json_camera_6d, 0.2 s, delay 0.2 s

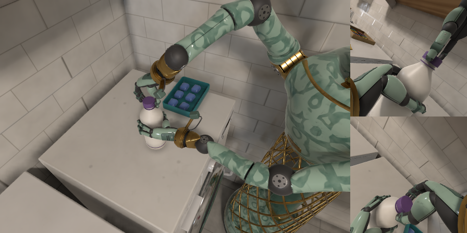R -79 -46 648, 4 66 75, -85 -37 37, 44, tips 13 12 105, 18 68 105, 3 67 105. L -77 7 714, -43 -56 70, 90 -36 27, 70, tips 13 2 105, 17 -82 106, 3 -79 106. Camera 662, -4 -66 -75
{"right": {"position": [-0.079, -0.046, 0.648], "rotation": [-0.527, 0.650, -0.547, -0.849, -0.374, 0.374], "gripper": 0.044, "thumb": [0.013, 0.012, 0.105], "index": [0.018, 0.068, 0.105], "middle": [0.003, 0.067, 0.105]}, "left": {"position": [-0.077, 0.007, 0.714], "rotation": [-0.100, -0.746, -0.658, 0.896, -0.356, 0.267], "gripper": 0.070, "thumb": [0.013, 0.002, 0.105], "index": [0.017, -0.082, 0.106], "middle": [0.003, -0.079, 0.106]}}

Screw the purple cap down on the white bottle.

{"right": {"position": [-0.079, -0.045, 0.648], "rotation": [0.298, 0.707, -0.641, -0.954, 0.250, -0.168], "gripper": 0.047, "thumb": [0.013, 0.009, 0.104], "index": [0.018, 0.070, 0.105], "middle": [0.003, 0.068, 0.105]}, "left": {"position": [-0.077, 0.006, 0.715], "rotation": [-0.101, -0.748, -0.656, 0.896, -0.356, 0.267], "gripper": 0.055, "thumb": [0.014, -0.024, 0.106], "index": [0.017, -0.067, 0.108], "middle": [0.003, -0.069, 0.105]}}
